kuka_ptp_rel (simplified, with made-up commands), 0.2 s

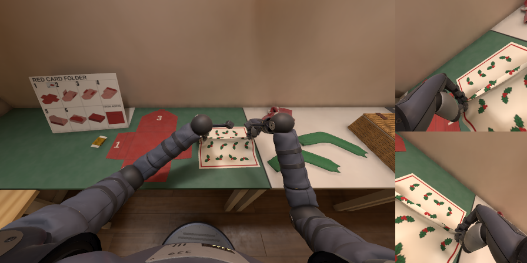R joints 23 19 -9 108 21 -90 12, 565 -227 68, 0 4 -100, 100 9 1, 0, tips 15 34 123, 21 45 124, 6 44 124, -12 46 122, -28 49 109. L joints 40 7 -50 101 6 -98 56, 545 -3 68, 1 -4 -100, -100 -9 0, 0, tips 15 -31 123, 21 -45 124, 7 -44 124, -12 -47 122, -28 -49 109. Torso joints 651. Base. Camera 128 5 579, 66 4 -75, 6 -100 0

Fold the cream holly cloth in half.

R: PTP_REL {A1 2.05, A2 -0.12, A3 -0.12, A4 0.26, A5 0.45, A6 -2.71, A7 0.37}
L: PTP_REL {A1 2.48, A2 0.65, A3 -0.58, A4 0.63, A5 2.81, A6 -1.87, A7 1.03}
